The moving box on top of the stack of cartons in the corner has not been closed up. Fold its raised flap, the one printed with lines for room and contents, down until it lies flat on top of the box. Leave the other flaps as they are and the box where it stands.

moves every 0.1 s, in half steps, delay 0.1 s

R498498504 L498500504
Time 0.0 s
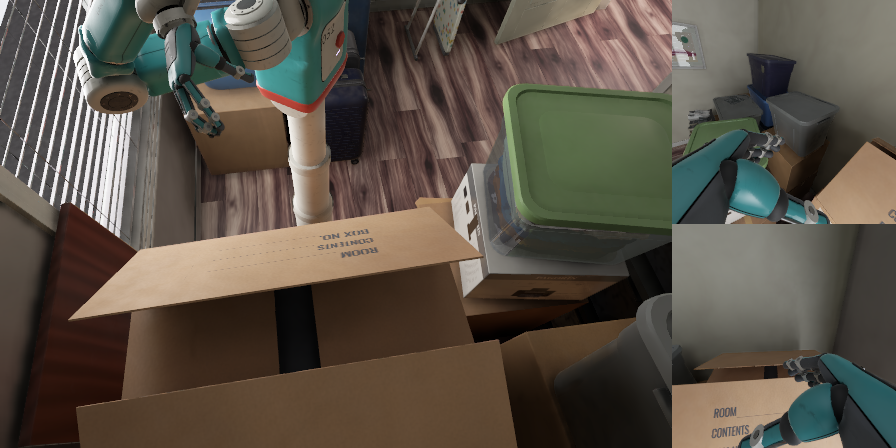C564 R471586330575560472464501407063t510492581i514569582m503570583r492570580l481569568e420607361 L536590385488554417401491508064t510508581i514431582m503430583r492430580l481431568e554579455

R510502498504498502500
R530508487508496506500
R555514473514494510500
R579522462518494514500 L500498504
R595532460520494514500
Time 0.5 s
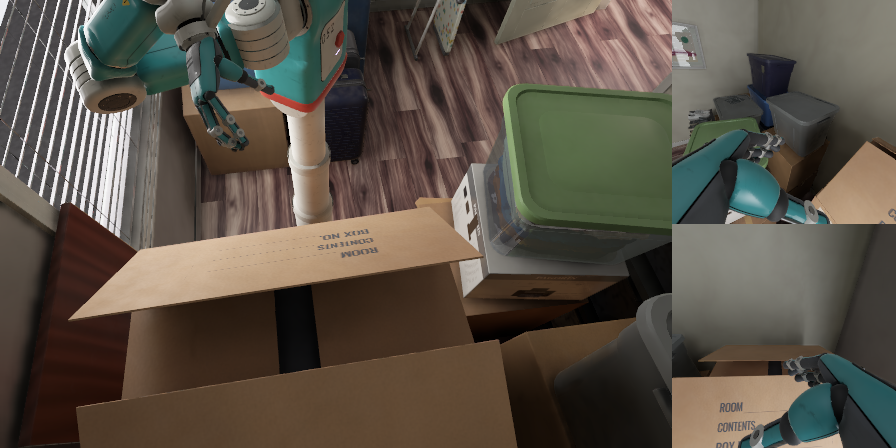C564 R480589325572566480467507406063t510492581i514569582m503570583r492570580l481569568e422603356 L536590385488554417401491508064t510508581i514431582m503430583r492430580l481431568e554579455

R601540464518494512500
R599544472514496508500e576486420
R595550478512500506500
R592554486506504502500
R590560494502506500500
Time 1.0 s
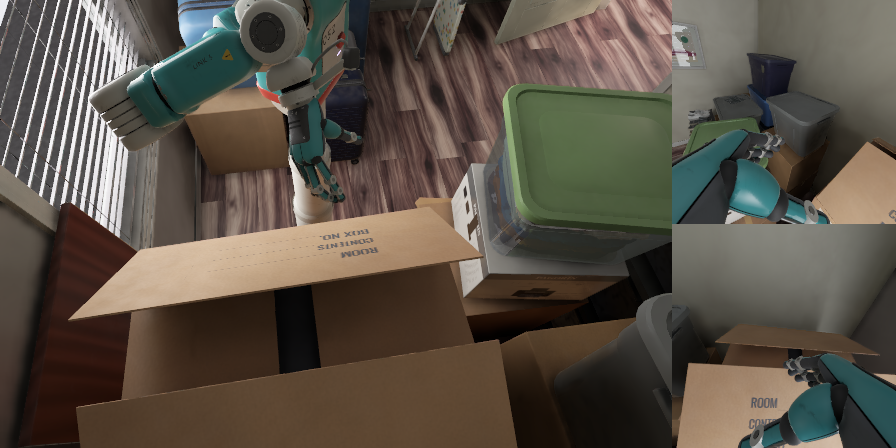C564 R506601316567574492469518407063t510492581i514569582m503570583r492570580l481569568e439595336 L536590384488554417401491508064t510508581i514431582m503430583r492430580l481431568e554579456

R586566500498508496500
R582570504494512492500
R570566506490512490500
R552558505488512488500
R530538503490508492500
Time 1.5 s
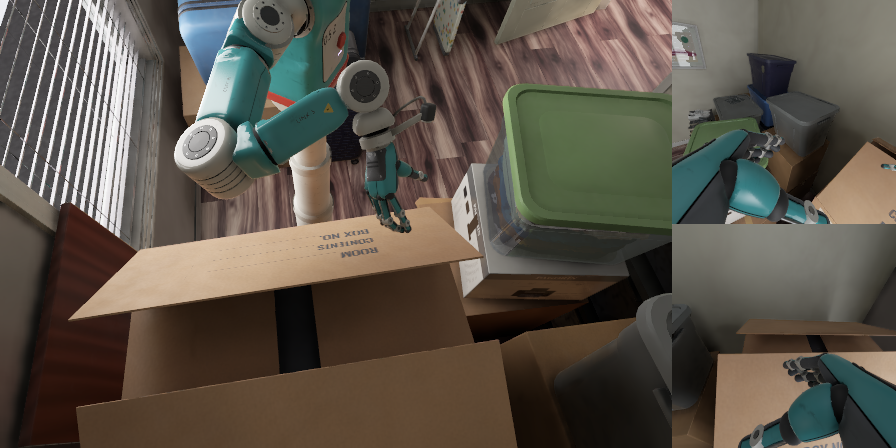C564 R528619315569570483461516409063t510492581i514569582m503570583r492570580l481569568e462607326 L536590385488554417401491508064t510508581i514431582m503430583r492430580l481431568e554578456

R510514504496504496500
hold
R496498504
hold
R504510502496504496500
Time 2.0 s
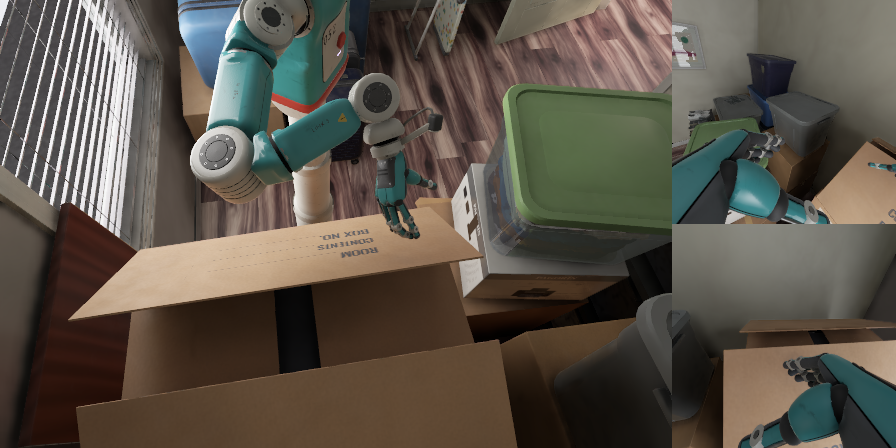C564 R531622315571567479459515410063t510492581i514569582m503570583r492570580l481569568e465611326 L536590385488554417401491508064t510508581i514431582m503430583r492430580l481431568e553578455

R512526498490508492500
R516538490488510490500
R516546480488508492500
R511548470490506496500
R507550466492504500500
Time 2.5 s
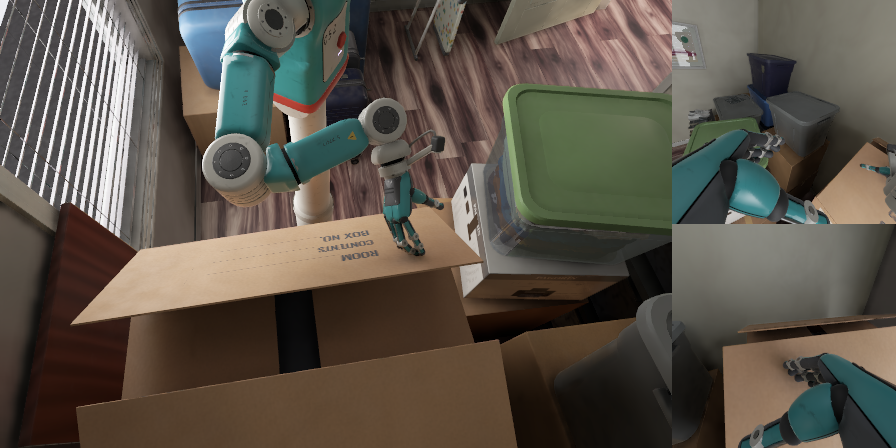C564 R534631310573561469454510412063t510492581i514569582m503570583r492570580l481569568e467615326 L536590385488554417401491508064t510508581i514431582m503430583r492430580l481431568e554578455

R507550466494502504500e506510502
R507552470494500506500
R507554474492500504500
R505558478494502504500
R506556482494502504500
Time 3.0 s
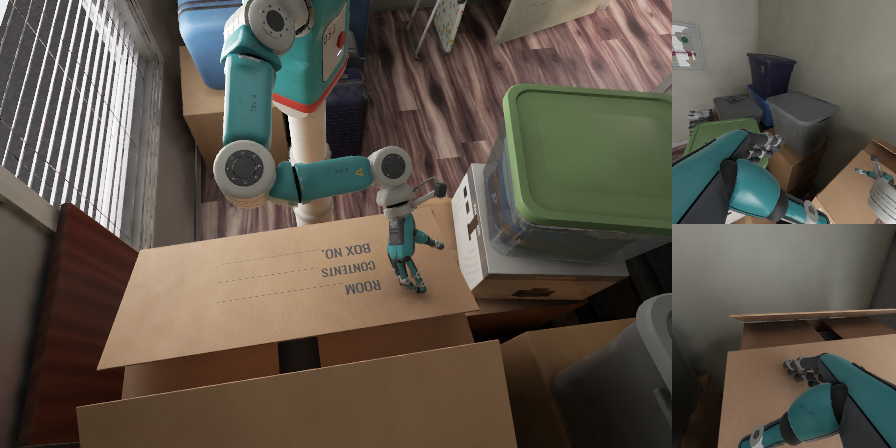C564 R537646301571561464453503412063t510492581i514569582m503570583r492570580l481569568e469619327 L536590385488554417401491508064t510508581i514431582m503430583r492430580l481431568e554578455

R504554486494500504500
R504548490496500504500
R502536496496500504500r499501500
R500524500
R498516502
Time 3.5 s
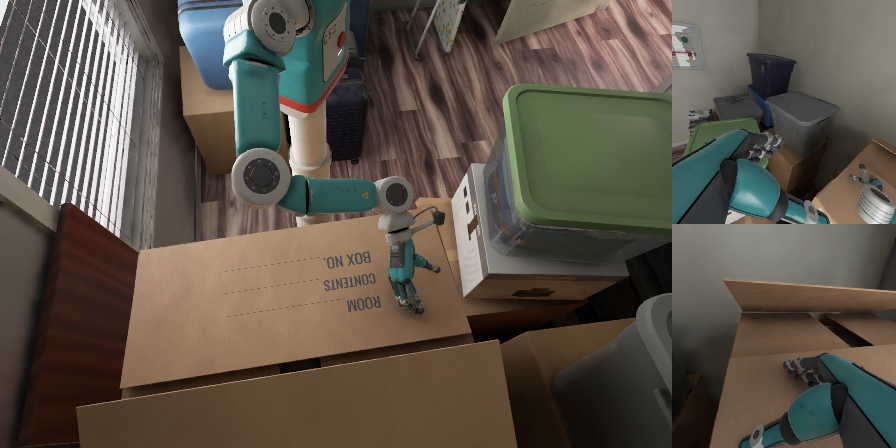C564 R538658297568562461452497412063t510492581i514569582m503570583r492570580l481569568e472626329 L536590385488554417401491508064t510508581i514431582m503430583r492430580l481431568e554578455

R500512502500502500500
R500508502
R498506502498500502500
R498508502
R500508502r498499500
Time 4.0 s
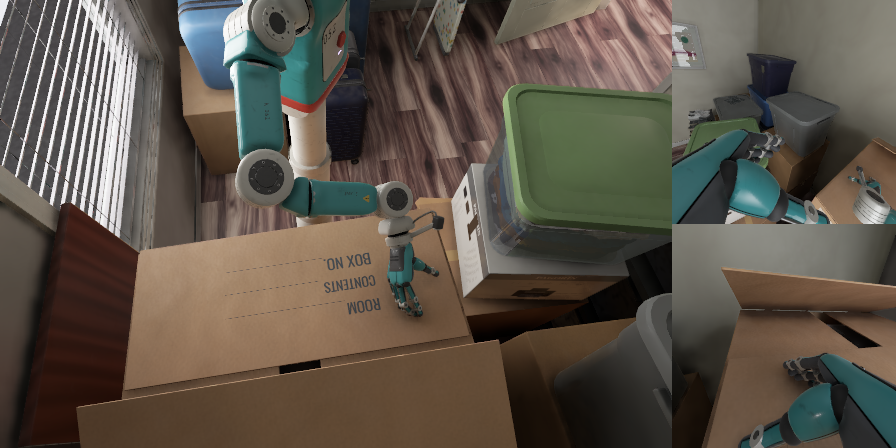C564 R538661297567562460452496413063t510492581i514569582m503570583r493571580l481569568e473627330 L536590385488554417401491508064t510508581i514431582m503430583r492430580l481431568e554578455

hold
hold
R498500500r497497501
R498484500
R496464504r496496502
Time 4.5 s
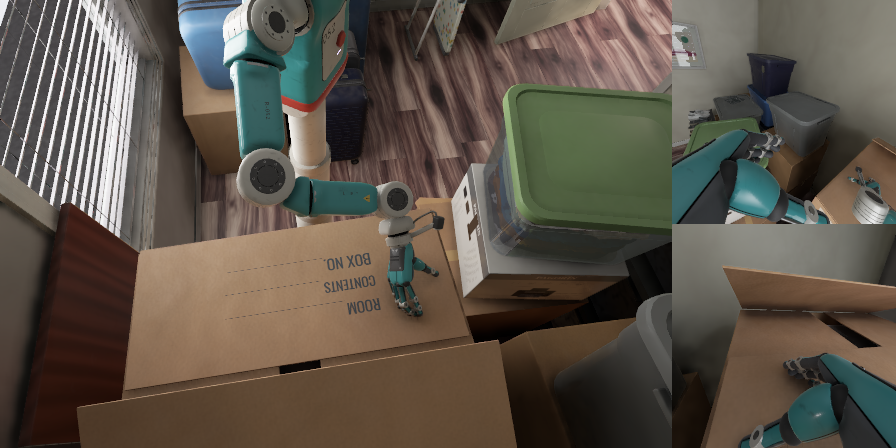C564 R538662297567563460452495413063t510492581i514569582m503570583r493572579l482569567e474628330 L536590385488554417401491508064t510508581i514431582m503430583r492430580l481431568e554578455

R490440512r498498501
R482424520r500501500
R477420529e482462486
R475424533
R477440531r501500500
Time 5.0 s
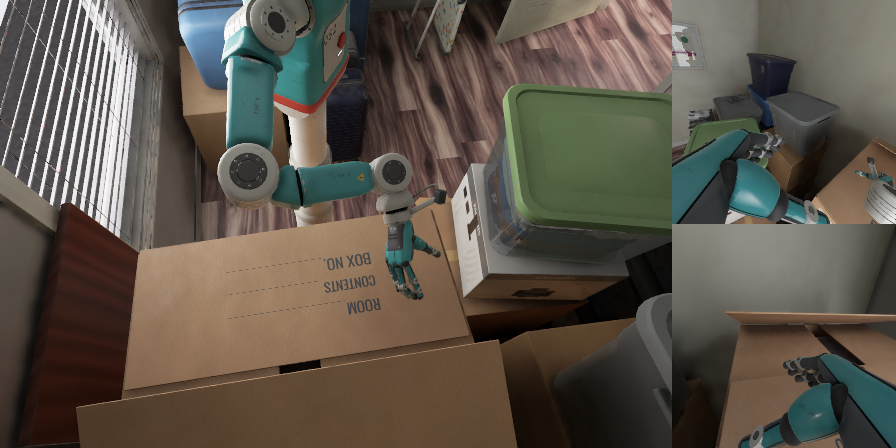C564 R535645301567563460452496412063t510492581i514569582m503570583r491570580l481569567e469621328 L536590385488554417401491508064t510508581i514431582m503430583r492430580l481431568e553578455

R483458524
R490478514
R496492508
hold
hold
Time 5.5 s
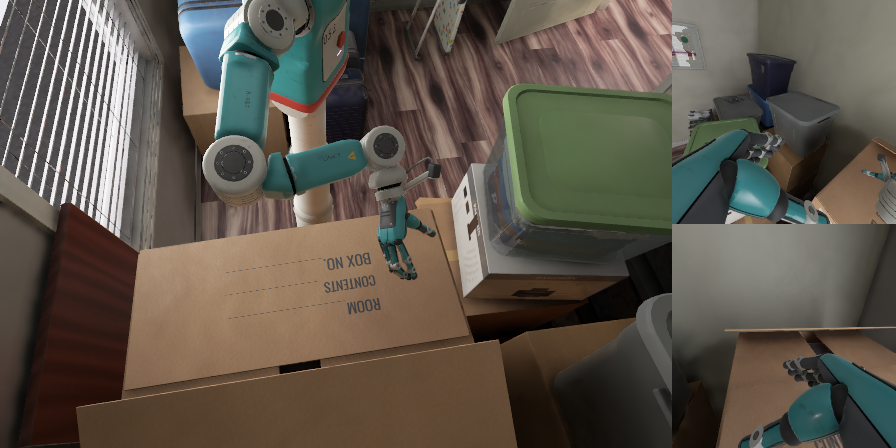C564 R532637305567563460452496412063t510492581i514569582m503570583r492570580l481569567e466617327 L536590385488554417401491508064t510508581i514431582m503430583r492430580l481431568e554578455

hold
hold
hold
R496498508
hold
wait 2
